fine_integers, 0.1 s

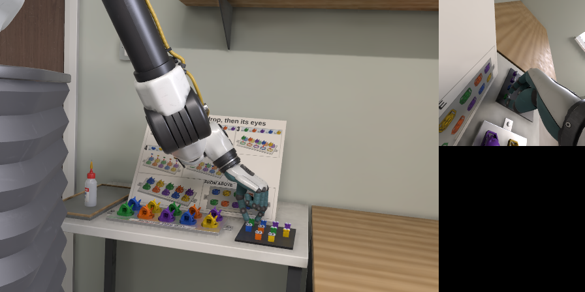R 316 -566 30, -2 -4 -100, -42 -91 5, 4, tips 15 33 125, 15 61 125, 6 44 71, -10 41 63, -21 40 57. Base. Camera -623 -263 336, 97 -21 -13, -21 -98 6
31568,-56580,2990,30214,-6702,-170,429,1492,3319,12454,1549,6084,12513,641,4412,7076,-958,4089,6273,-2132,3952,5677,0,0,0

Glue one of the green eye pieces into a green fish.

31577,-56582,3711,30211,-6699,-172,0,1515,3679,12373,1569,5836,12449,637,4399,7049,-966,4056,6275,-2111,3949,5663,2,7,0
